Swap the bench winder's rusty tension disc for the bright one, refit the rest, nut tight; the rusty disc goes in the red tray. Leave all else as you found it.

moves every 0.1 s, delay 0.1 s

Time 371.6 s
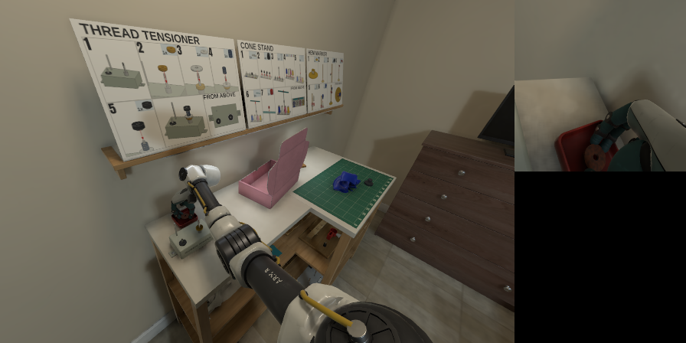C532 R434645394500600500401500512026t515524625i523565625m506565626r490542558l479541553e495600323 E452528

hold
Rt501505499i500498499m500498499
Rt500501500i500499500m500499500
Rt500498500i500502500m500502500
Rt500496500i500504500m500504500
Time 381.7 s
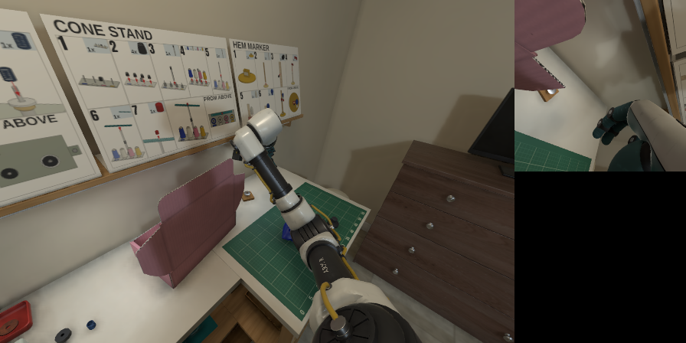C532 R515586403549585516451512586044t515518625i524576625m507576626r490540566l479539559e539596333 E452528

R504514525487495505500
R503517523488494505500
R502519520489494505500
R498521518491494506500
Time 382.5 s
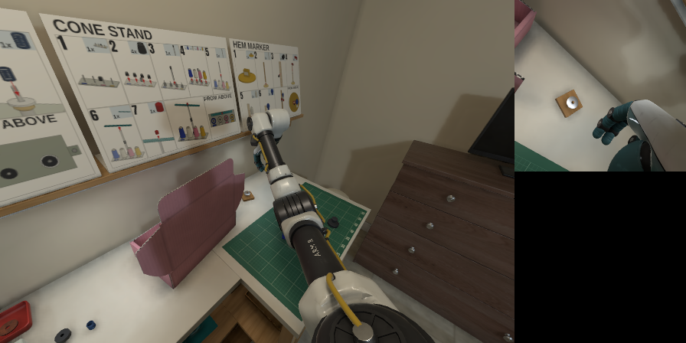C532 R515602421534594493434529569044t515518625i524576625m507576626r490540566l479539559e527583339 E452528

R477512517506493508500
R479505513507495507500
R484501509507496505500
R491499504
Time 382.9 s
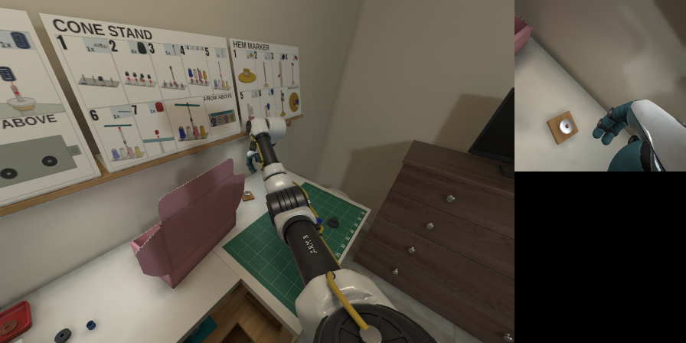C532 R506608429524597501425518564044t515518625i524576625m507576626r490540566l479539559e522580340 E452528

hold
hold
hold
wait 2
R501497497
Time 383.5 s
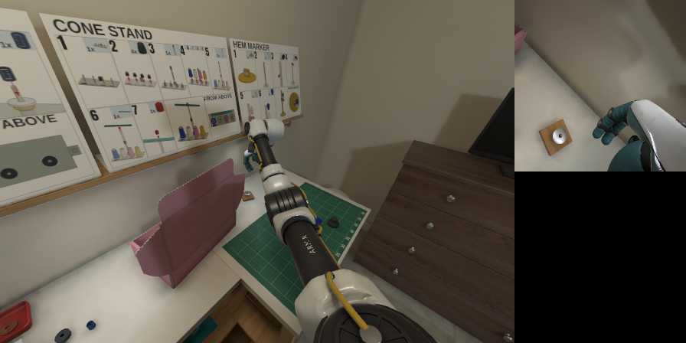C532 R504609431522597505423514563044t515518625i524576625m507576626r490540566l479539559e521580340 E452528

hold
hold
R501498497
hold
hold
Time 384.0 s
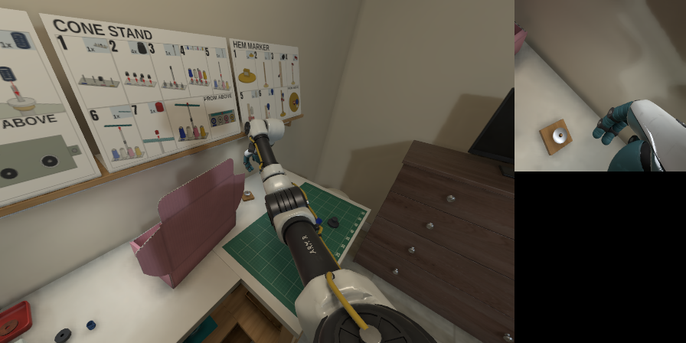C532 R504608431522597505423514563044t515518625i524576625m507576626r490540566l479539559e522580340 E452528

hold
R500497498
Re499502502
hold
R500498497e499507503
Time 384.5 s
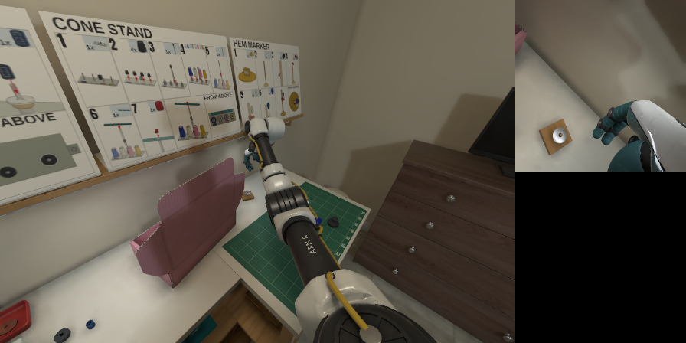C532 R505607430522597505424514563044t515518625i524576625m507576626r490540566l479539559e522579340 E452528

Re499506504
Re498510505
Re498509505
R501496498e497509506
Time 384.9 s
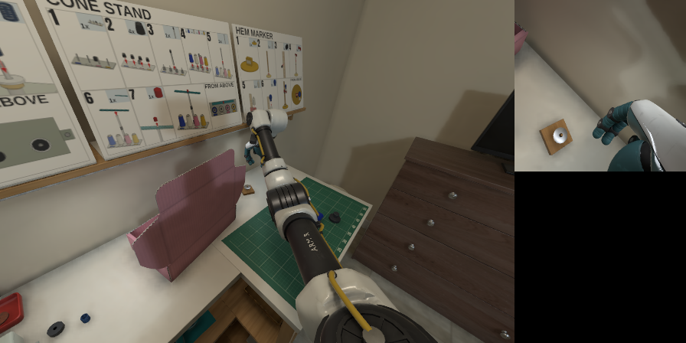C533 R507601428522597505424514563044t515518625i524576625m507576626r490540566l479539559e524578339 E452528

Re496510506
Re495512507
Re495511508
Re494511507
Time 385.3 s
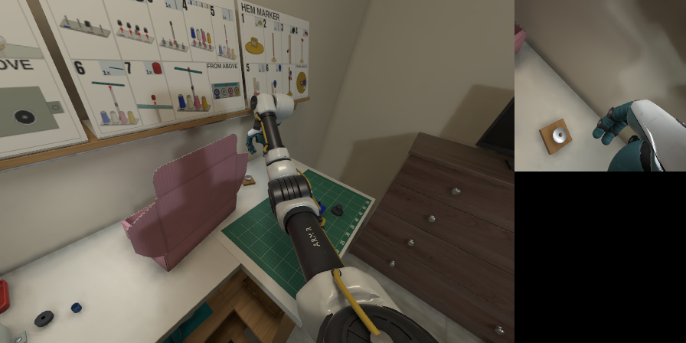C534 R511591425522597505424514563044t515518625i524576625m507576626r490540566l479539559e526573338 E452528

Re494510507
Re493510507
Re493509508
Re492509507
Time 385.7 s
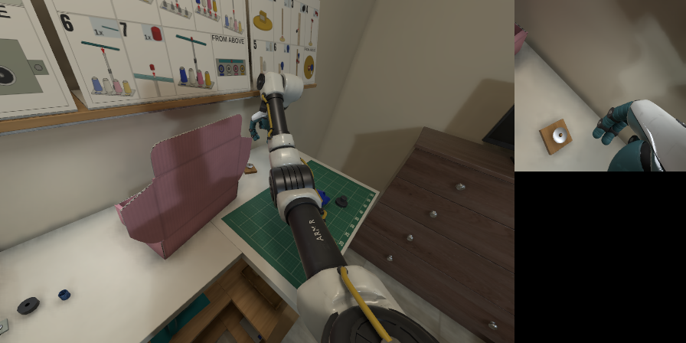C536 R516581421522597505424514563044t515518625i524576625m507576626r490540566l479539559e529568337 E452528

Re491508507
Re491508507
Re490507507
Re490507507
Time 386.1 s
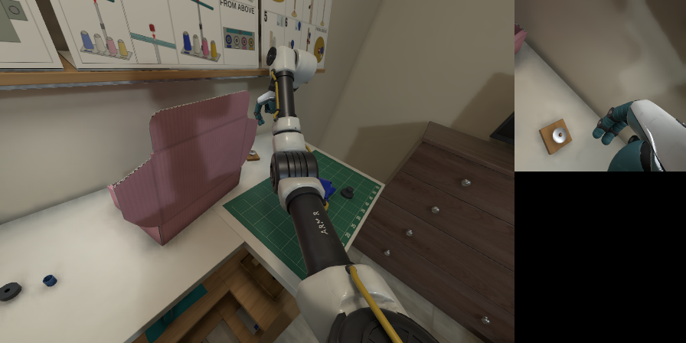C537 R522569417522597505425514564044t515518625i524576625m507576626r490540566l479539559e531561335 E452528

Re489506506
Re491505506
R500499498e494503504
Re493502504
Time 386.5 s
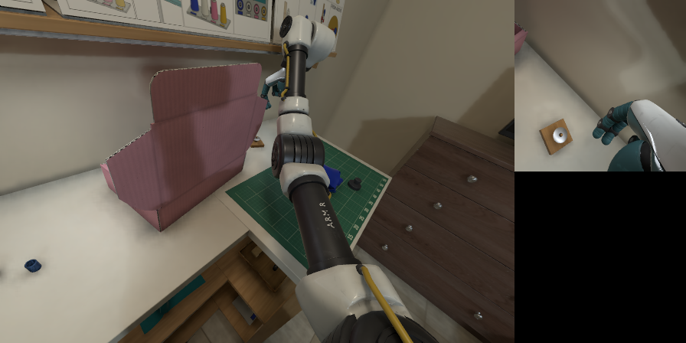C539 R528559413522597504425514565044t515518625i524576625m507576626r490540566l479539559e532554333 E452528

Re492505503
R499499498
Re498500501
hold
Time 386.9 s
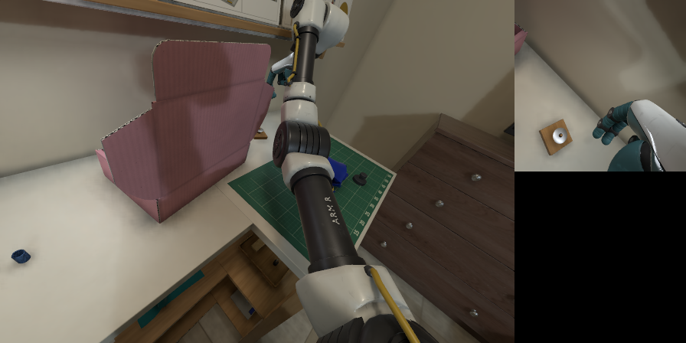C540 R531552410522597504425514565044t515518625i524576625m507576626r490540566l479539559e533548332 E452528

hold
hold
hold
R498507499500495502500
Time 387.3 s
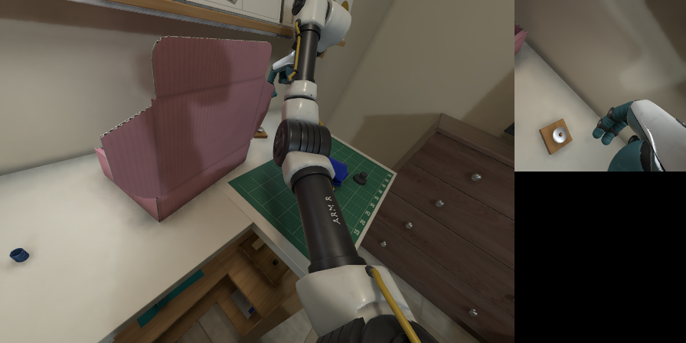C540 R532552410522597504425514565044t515518625i524576625m507576626r490540566l479539559e533548332 E452528

R496514501499490503500
R495520502499488504500
R493522501499487505500
R492523501499488505500
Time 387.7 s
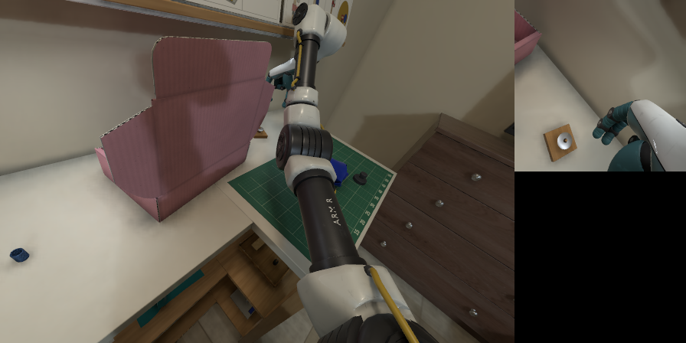C540 R530558411517598506417511554044t515518625i524576625m507576626r490540566l479539559e535550332 E452528

R492524501500489505500
R493524502500491505500
R495524502500492505500
R494523502499496506500
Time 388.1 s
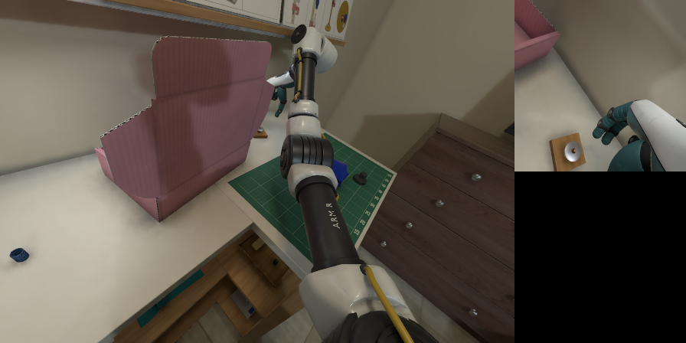C540 R527568413510599507409506541044t515518625i524576625m507576626r490540566l479539559e539555332 E452528

R493523502498499506500
R493519502498501505500
R494514500498501503500
R496507498
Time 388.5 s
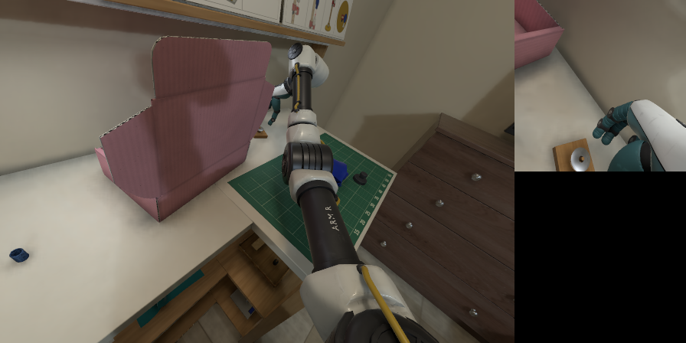C540 R523578414502600505408500539044t515518625i524576625m507576626r490540566l479539559e541559332 E452528

hold
hold
hold
R501505497
R502512497501500500500
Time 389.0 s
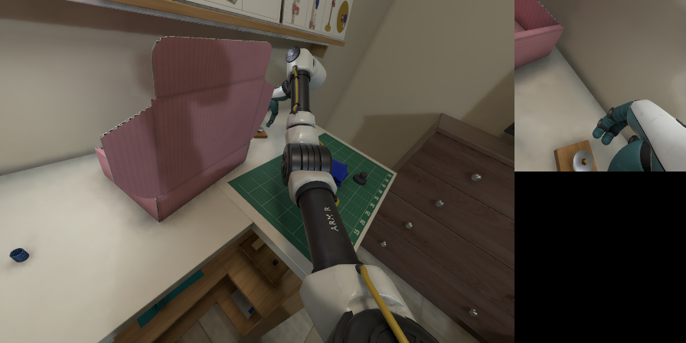C540 R523579414502600504408500540044t515518625i524576625m507576626r490540566l479539559e541559332 E452528

R502516497
R501514497
R500508497
hold
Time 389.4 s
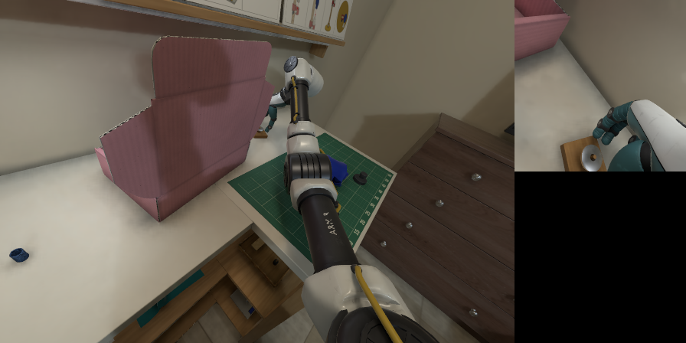C540 R523585414502600504408500540044t515518625i524576625m507576626r490540566l479539559e544565331 E452528

hold
hold
Rt500506500i500495500m500494500
R500498498
Rt500506500m500494500
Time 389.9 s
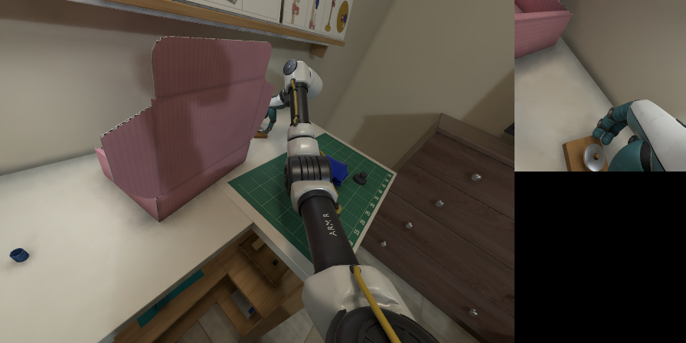C540 R523586414502600504408500540042t515519625i524575625m507575626r490540566l479539559e545566331 E452528

Rt500505500i500495500m500494500
Rt500505500m500494500
Rt500505500i500495500m500494500
Rt500500499i500495500m500499499
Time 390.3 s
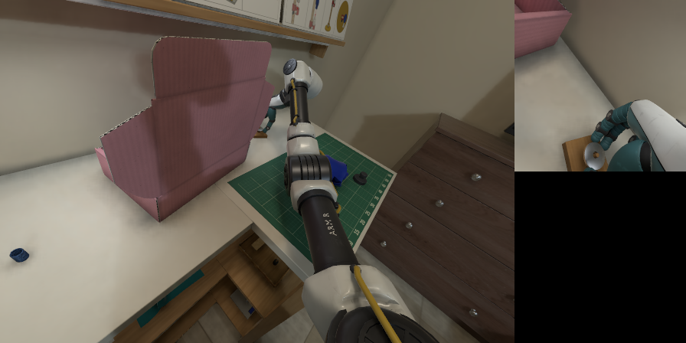C540 R523586414502600504408500540028t515525625i524569625m507567626r490540566l479539559e544566331 E452528

Rt500504499i500499500m500497499
Rt500509498i500498499m500496498r500500498l500500498
Rr500500497l501500497
R500495497t500507499
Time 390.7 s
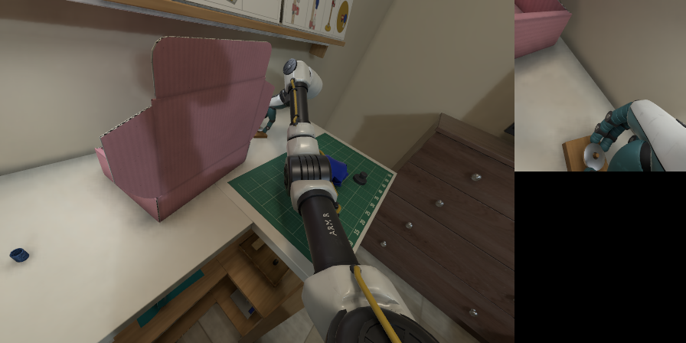C540 R523586414502600504408500540026t515526624i524568625m507566626r490540566l479539559e544566331 E452528

R500490497r500500497l501501497
R500484497r500500497
R501481497l500500498
R502479497501500499500t501507498r500501497l500501498
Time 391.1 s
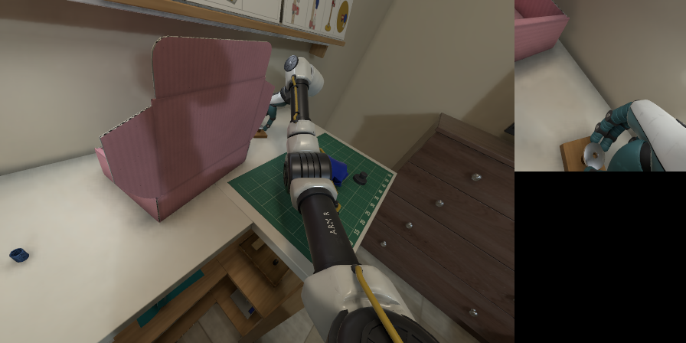C540 R523583414502600504408500540026t515526625i524568625m507566625r490540562l479540555e543564331 E452528

R504478495502499498500t501508498
R507475493502499496500
R509471492502501495500r500501498l500501499
R508468491502504494500i499497499
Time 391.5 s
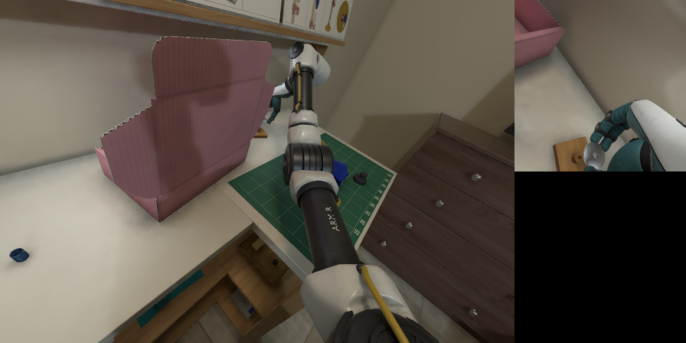C540 R525575414504600506408502539025t516527624i524568625m507566626r490541559l479541553e541558332 E452528

R507467491501509493500
R507467492500513494500r499501499l500500499
R508467493500515494500
R508470493501515494500t500508498
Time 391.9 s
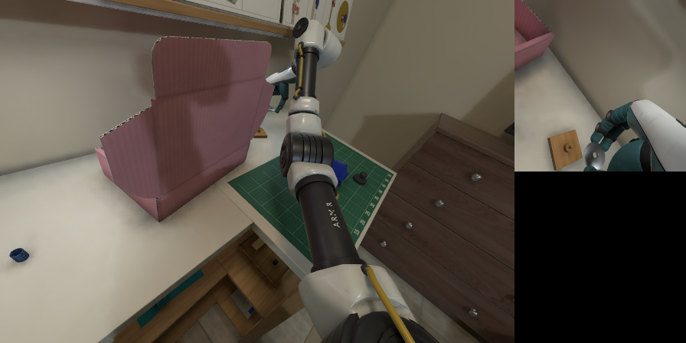C540 R528562411514599507413509549025t516527624i524568625m507566626r490542557l478541552e538553332 E452528

R506476494502513495500t500509498m499495498r500501499
R503484495501510496500l500500499
Ri499496499
hold
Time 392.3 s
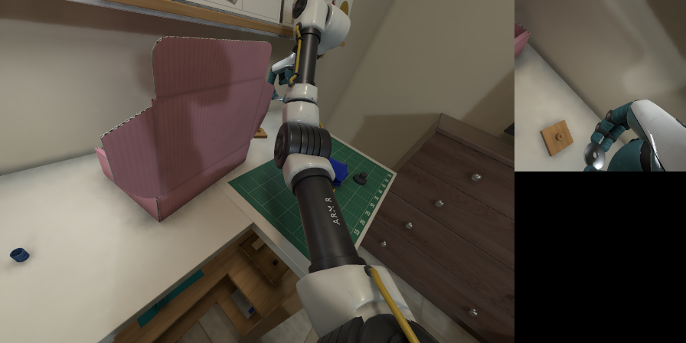C540 R532552410521598505425513564025t516527624i524568625m506566625r490543557l478541552e534549332 E452528

hold
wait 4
R500499498
Re503499499
Re505498498
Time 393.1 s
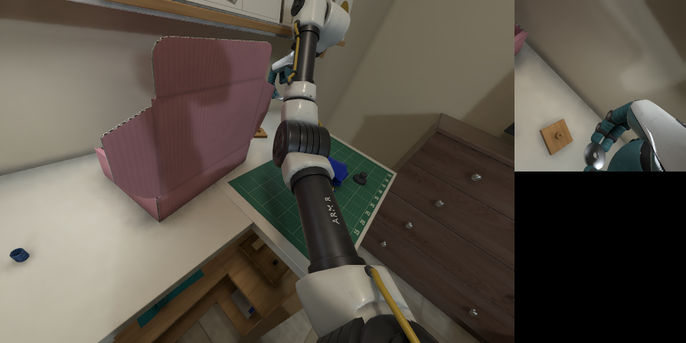C540 R531552410522597504425514565025t516527624i523568625m506566625r490543556l478541551e533548332 E452528

Re506496498
R500501498e506498497
Re507496496
Re508494495
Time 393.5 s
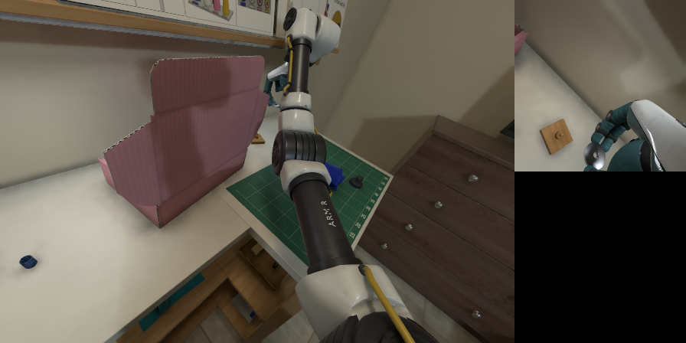C539 R528558412522597505425514565025t516527624i523568625m506566625r490543556l478541551e532553333 E452528

Re508493495
Re508492494
Re509491493
Re509489492
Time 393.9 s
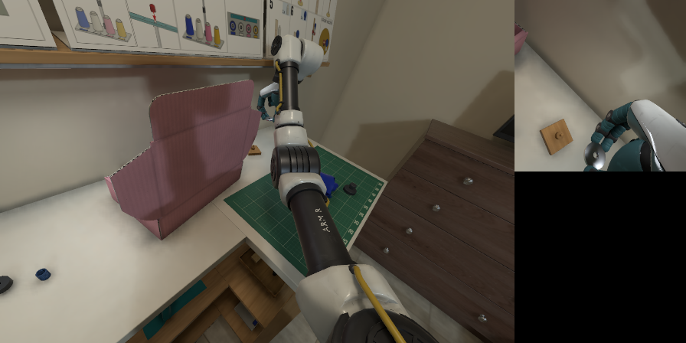C538 R523568416522597505425514564025t516527624i523568625m506566625r490543556l478541551e531561335 E452528

Rt499508498m501496499e509489493
Re507488492
Re507487493
Re506486493
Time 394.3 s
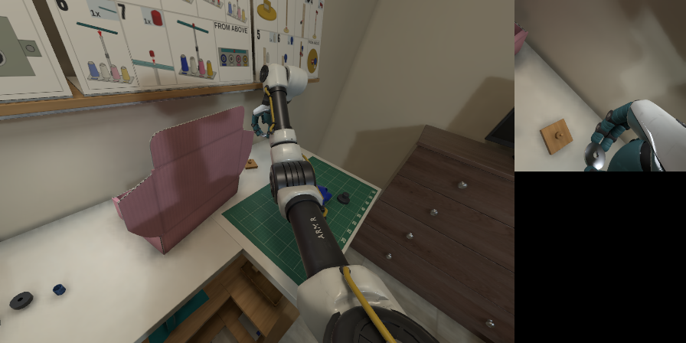C536 R517580421522597505424514564025t515527624i523568625m506566626r490543556l478541551e529568337 E452528

Re506486493
Re506485494
R500498497e505485493
Re504484493
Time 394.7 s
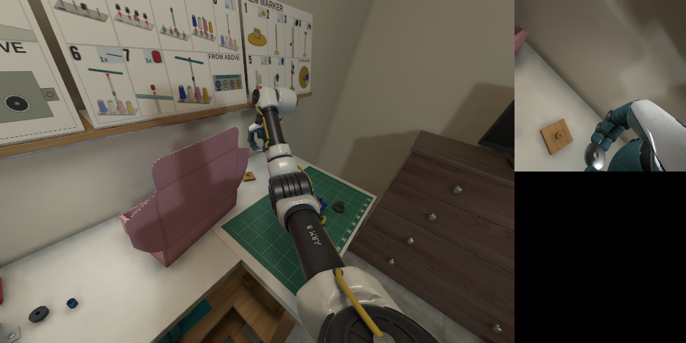C534 R511591425522597505424514563025t514527624i523568625m507566626r490543556l478541551e527574338 E452528

Re504483494
R500498498e503483494
R500498498e502486496
Re501488497
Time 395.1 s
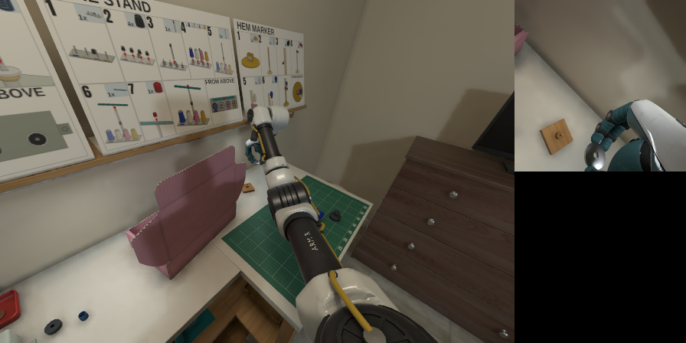C533 R507601428522597505424514563025t514527624i523568625m507566626r490543556l478541551e524579339 E452528

R500498498e501490497
R500496498e501490498
Re501492499
hold
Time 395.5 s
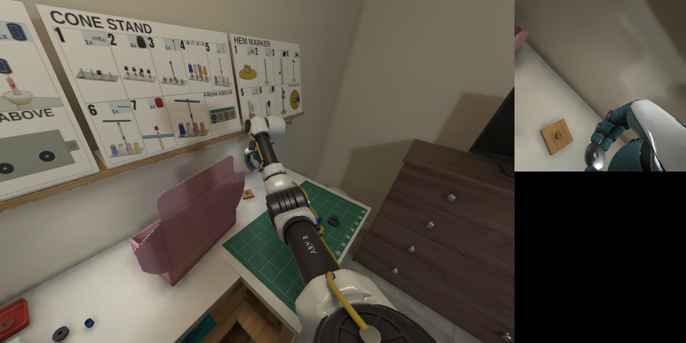C532 R504607430522597505424514563025t514527624i523568625m507566626r490543556l478541551e523581339 E452528

Rt501509498
hold
hold
hold
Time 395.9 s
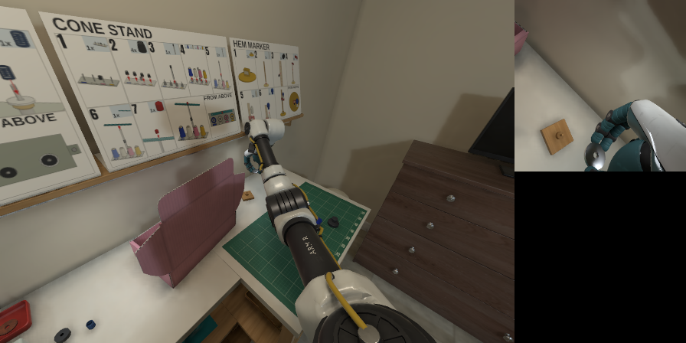C532 R504608430522597505424514563025t515527624i523568625m507566626r490543556l478541551e522581339 E452528

hold
hold
R508496493498502498500
R516495488495504496500
R522491483493505493500
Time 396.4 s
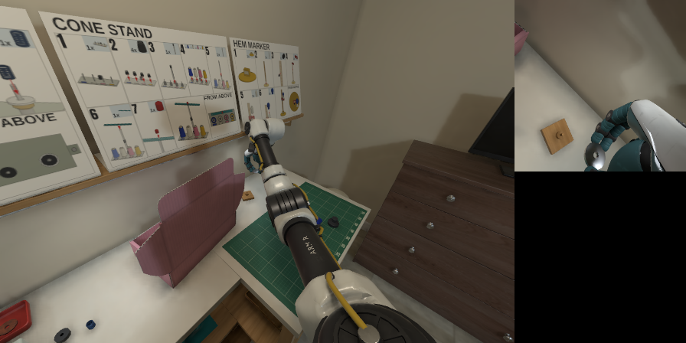C532 R505608430523597504424515563025t515527624i523568625m507566626r490543556l478541551e523581339 E452528

R523486479494506492500
R519479478498508492500
R516473478502508492500
R510471479505508492500
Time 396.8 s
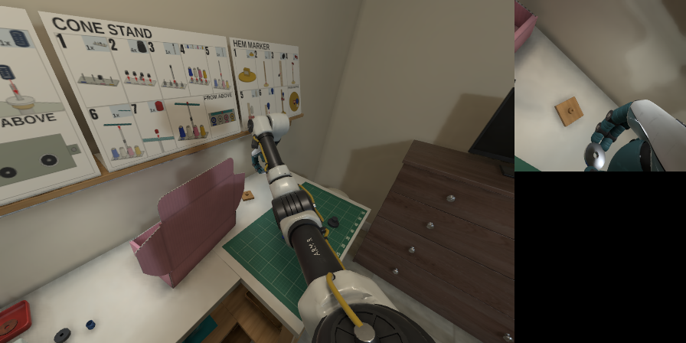C532 R514603422533594495432527568025t515527624i523568625m507566626r490543556l478541551e527583339 E452528

R505473479508508493500
R501476478510507494500
R498478477512506495500
R497480474513506495500t502509498i500497500m499495498
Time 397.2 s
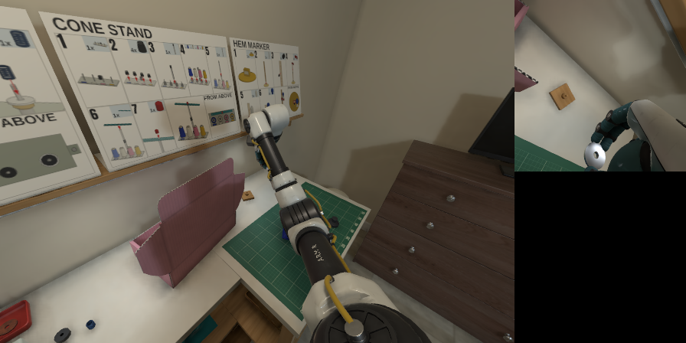C532 R517593415542591501443525578025t515527624i523568625m507566626r490543556l478541551e533589337 E452528

R496483472513505495500
R496487469514505496500
R496491466515505496500
R497499466515507496500
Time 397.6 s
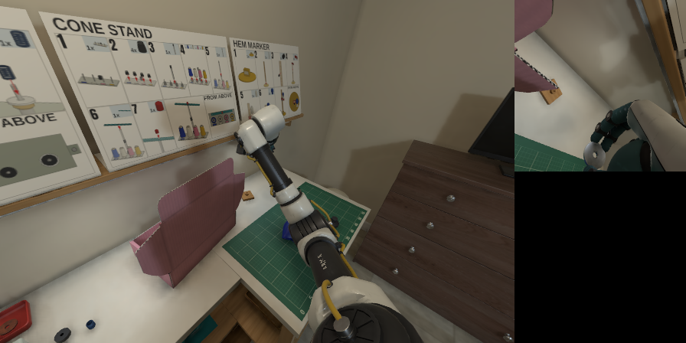C532 R516586404548586515450512586025t516527624i524568625m506566625r490543556l478541551e541595333 E452528

R497508466514508497500
R498520466512509499500
R499528466511510501500
R497532466508509503500
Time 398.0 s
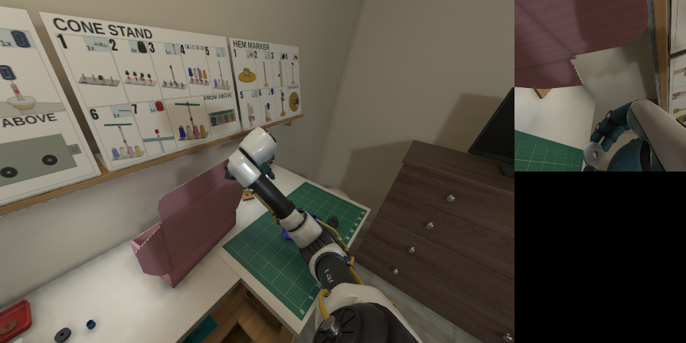C532 R515590391554580527460496592025t516527624i524568625m506566625r490543556l478541551e548605326 E452528

R494532465505506504500t499508498i499496499
R491531464503503506500
R490530463502500507500
R490528462502499509500
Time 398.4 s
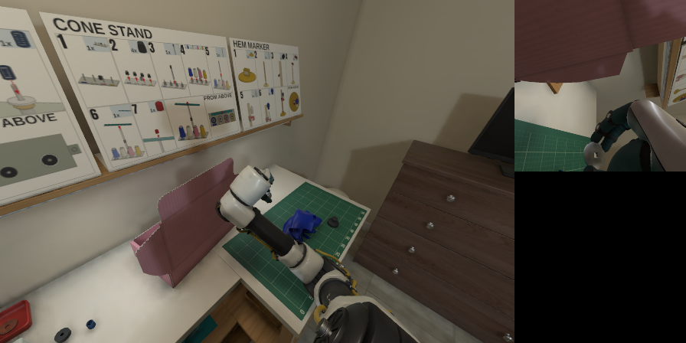C532 R513603378551580530469485594025t516527624i523568625m506566625r490543556l478541551e550618313 E452528

R489526461501499510500
R488524460499500512500
R486522461498501513500
R483520465497504513500
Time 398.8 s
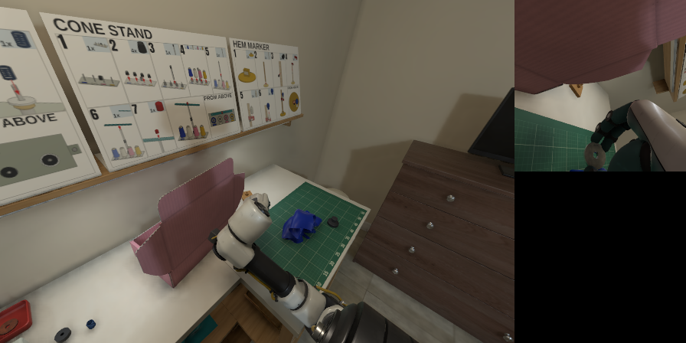C532 R508615362539586532470479593025t515527624i523568625m506566625r490543556l478541551e548630296 E452528

R481517470496505513500
R483512478496505511500
R487508485497504508500
R493503493
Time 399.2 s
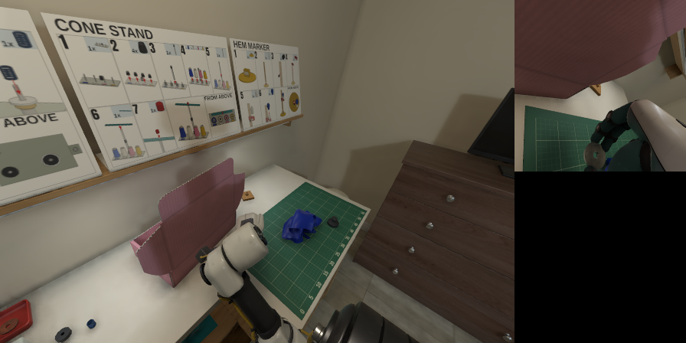C532 R501623350524593526480478596025t515527624i523568625m506566625r490543556l478541551e535639278 E452528

R497500497
R499499499
hold
hold
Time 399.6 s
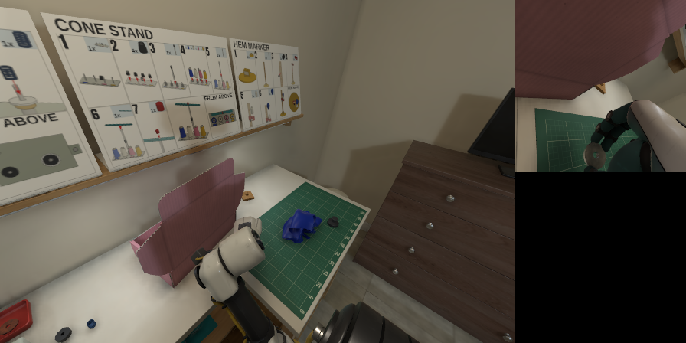C532 R499624349521595525482479596025t515527624i523568625m506566625r490543556l478541551e531640274 E452528

hold
hold
R499499500
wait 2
R499498499
